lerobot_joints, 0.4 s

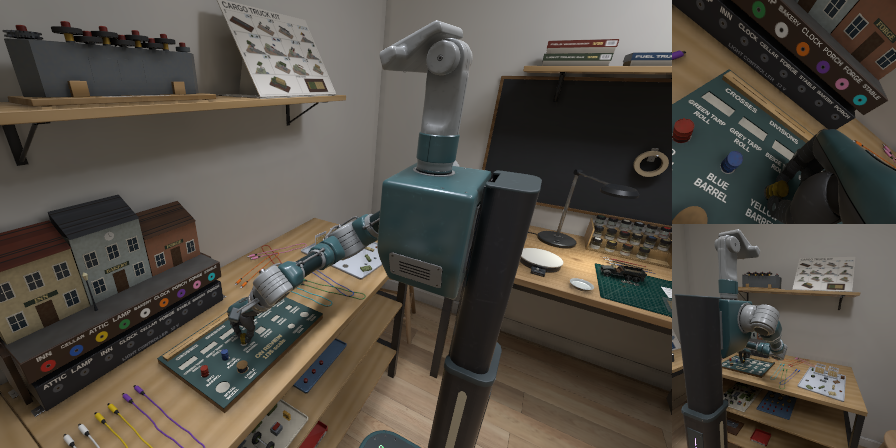R joints 49 -1 -87 92 12 -94 88, 442 192 43, 0 0 -100, 100 -2 0, 5, tips 15 32 124, 16 60 126, 7 44 64, -10 43 57, -21 41 52. Torso joints 746. Base. Camera -118 651 680, 48 -78 -40, -85 -53 2
{"j1.pos": 49.3, "j2.pos": -0.6, "j3.pos": -86.6, "j4.pos": 92.3, "j5.pos": 11.9, "j6.pos": -94.0, "j7.pos": 88.0, "grip.pos": 5, "thumb_x.pos": 15.4, "thumb_y.pos": 32.3, "thumb_z.pos": 124.4, "index_x.pos": 15.6, "index_y.pos": 59.6, "index_z.pos": 125.6, "middle_x.pos": 6.9, "middle_y.pos": 44.4, "middle_z.pos": 63.7, "ring_x.pos": -9.9, "ring_y.pos": 42.8, "ring_z.pos": 56.5, "little_x.pos": -21.5, "little_y.pos": 41.1, "little_z.pos": 51.7, "t1.pos": 746.1, "forward.pos": 0.0, "left.pos": 0.0, "turn_left.pos": 0.0}

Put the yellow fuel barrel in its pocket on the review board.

{"j1.pos": 49.0, "j2.pos": -0.6, "j3.pos": -86.9, "j4.pos": 91.8, "j5.pos": 11.5, "j6.pos": -93.5, "j7.pos": 88.1, "grip.pos": 0, "thumb_x.pos": 15.9, "thumb_y.pos": 40.5, "thumb_z.pos": 122.3, "index_x.pos": 17.5, "index_y.pos": 51.0, "index_z.pos": 122.7, "middle_x.pos": 6.8, "middle_y.pos": 44.4, "middle_z.pos": 63.5, "ring_x.pos": -10.0, "ring_y.pos": 43.0, "ring_z.pos": 56.4, "little_x.pos": -21.1, "little_y.pos": 41.1, "little_z.pos": 51.9, "t1.pos": 746.1, "forward.pos": -0.1, "left.pos": 0.0, "turn_left.pos": 0.0}
